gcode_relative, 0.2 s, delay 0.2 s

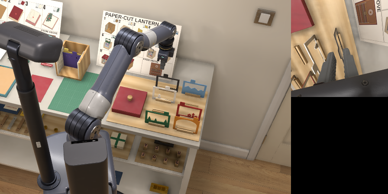R 498 -416 172, 0 0 -100, 92 -40 -1, 16. Base. Camera -895 -8 1583, 64 -15 -75, -17 -98 5

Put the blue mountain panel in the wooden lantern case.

G91 G1 X-18.9 Y-44.1 Z-2.8
